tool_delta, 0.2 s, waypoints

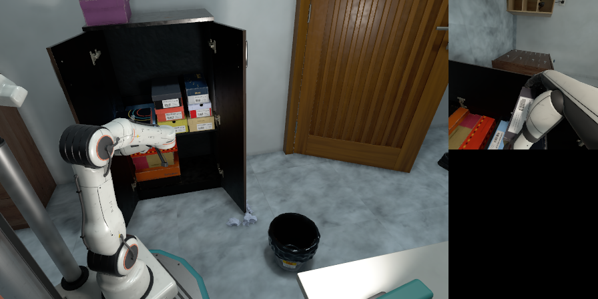R -461 689 1068, -30 51 81, -95 -5 -32, 136, tips 22 -24 170, 30 154 172, 6 162 170, -17 166 163, -41 155 140. Base. Camera 1315, -3 56 83, 100 5 0

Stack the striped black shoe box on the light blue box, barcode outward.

R477507532500499500500t493529506i498499500m500489502r501484506l503501499 B500500500
